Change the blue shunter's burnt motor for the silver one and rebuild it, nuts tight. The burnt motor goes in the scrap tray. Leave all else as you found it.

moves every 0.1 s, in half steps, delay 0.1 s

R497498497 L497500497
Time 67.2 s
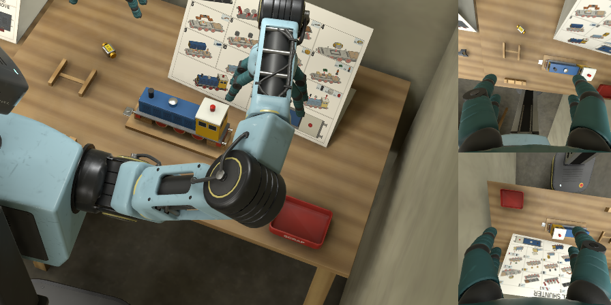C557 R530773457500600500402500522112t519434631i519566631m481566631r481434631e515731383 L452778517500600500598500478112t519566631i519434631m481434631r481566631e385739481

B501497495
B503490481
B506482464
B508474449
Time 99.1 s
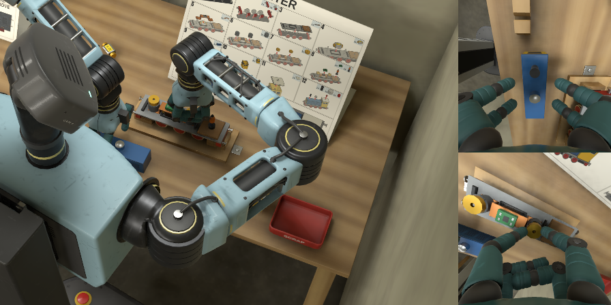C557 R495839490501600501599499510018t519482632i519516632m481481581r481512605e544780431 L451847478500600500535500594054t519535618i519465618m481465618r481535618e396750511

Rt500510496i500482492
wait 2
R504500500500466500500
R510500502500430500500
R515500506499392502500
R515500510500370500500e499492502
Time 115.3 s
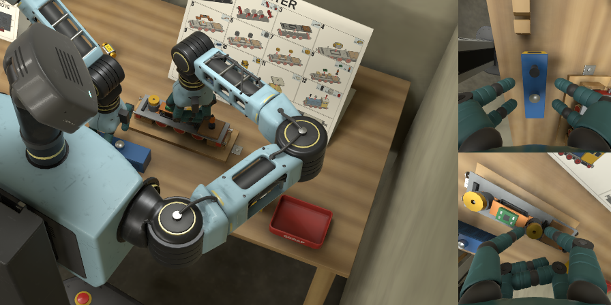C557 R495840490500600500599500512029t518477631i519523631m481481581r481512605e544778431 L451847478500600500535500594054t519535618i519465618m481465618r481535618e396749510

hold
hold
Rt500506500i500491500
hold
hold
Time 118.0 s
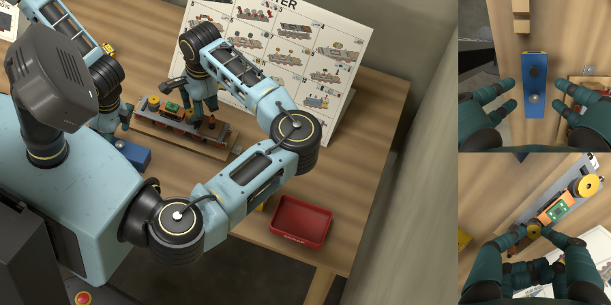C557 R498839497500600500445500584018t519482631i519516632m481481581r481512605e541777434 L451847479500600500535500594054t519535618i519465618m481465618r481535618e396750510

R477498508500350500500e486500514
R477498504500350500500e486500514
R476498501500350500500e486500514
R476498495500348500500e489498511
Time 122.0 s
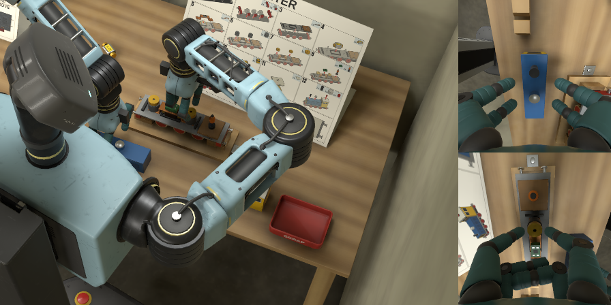C557 R491837497500600500444500417029t519478631i519523631m481481581r481512605e538776437 L451847479500600500535500594054t519535618i519465618m481465618r481535618e396749510

R520498510500650500500e501500498
R521498506500650500500e503500497
R523498502500650500500e507500494
R523498496501648498500e510502491
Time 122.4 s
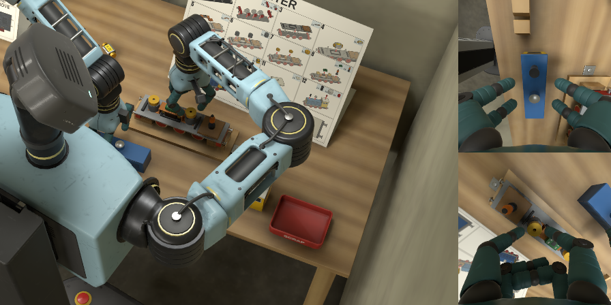C557 R494837499500600500401500487029t519478631i519523631m481481581r481512605e539776437 L451847479500600500535500594054t519535618i519465618m481465618r481535618e396749510

R521500491501648498500e511500487
R518500486500648500500e515500484
R517500483502650501500e514500486
R514498480502650501500e515498484
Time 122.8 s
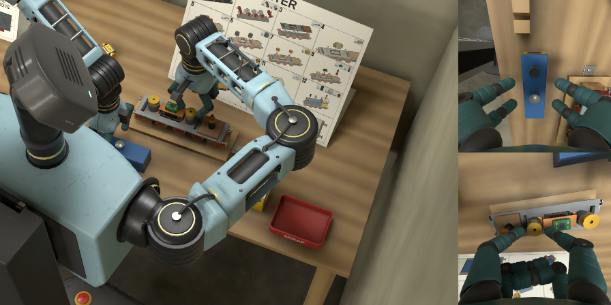C557 R497837498500600500424500564029t519478631i519523631m481481581r481512605e541776434 L451847479500600500535500594054t519535618i519465618m481465618r481535618e396750510

R509498478500650500500e515498482
R505498476500650500500e511500487
R499500474499648502500e512500485
R495502474500648500500e508498490
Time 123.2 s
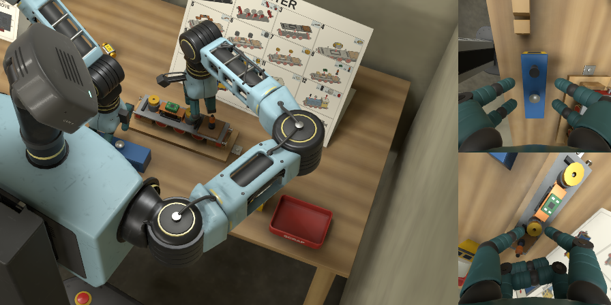C557 R499837495500600500497500600029t519478631i519523631m481481581r481512605e543775432 L451847479500600500535500594054t519535618i519465618m481465618r481535618e396749510

R492504477500650500500
R486506480500650500500
R483508483500648500500
R480510486502638501500e499504502
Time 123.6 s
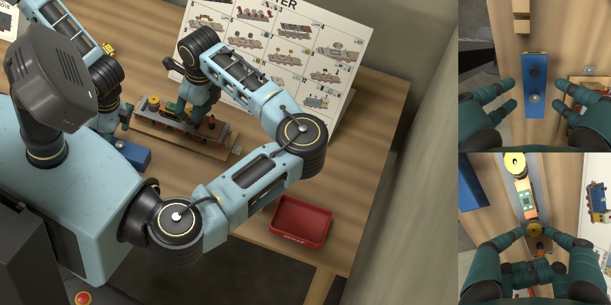C557 R498838491500600500572500569029t519478631i519523631m481481581r481512605e544776431 L451847478500600500535500594054t519535618i519465618m481465618r481535618e396750510

R480508490502620501500
R486506492502582501500
R493502495500546500500
hold
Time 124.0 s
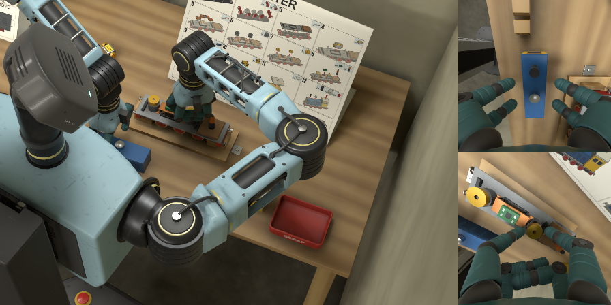C557 R495839490500600501598500518029t519478631i519523631m481481581r481512605e544776431 L451847479500600500535500594054t519535618i519465618m481465618r481535618e396749510

hold
hold
hold
Rt500506500i500491500
hold
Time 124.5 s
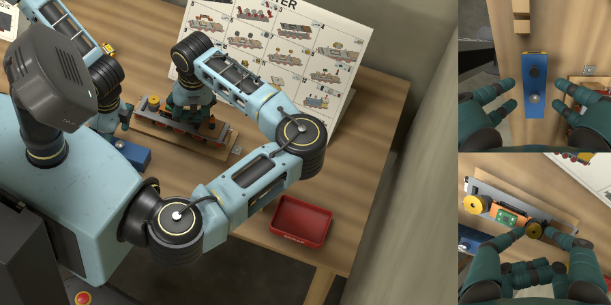C557 R495839490500600500600500509029t519478631i519523631m481481581r481512605e544776431 L451847479500600500535500594054t519535618i519465618m481465618r481535618e396749510

hold
Rt500505499i500493499
Rt500508498i500489497
Rt499510498i500485496
Rt499512497i500483495
Rt499513495i500482493
Rt500514494
hold
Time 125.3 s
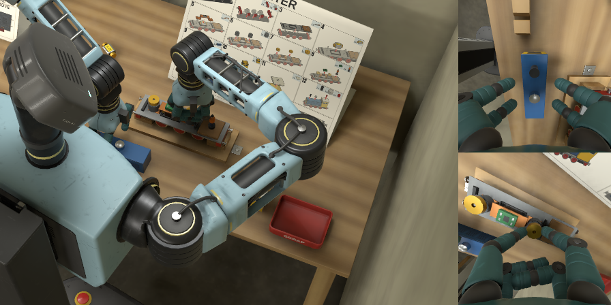C557 R495839490500600500600500510019t518482631i519518632m481481581r481512605e544776431 L451847479500600500535500594054t519535618i519465618m481465618r481535618e396749510

hold
R504500500500464500500
R510500502500428500500
R515500506499392502500
R518500509499370502500e503498499
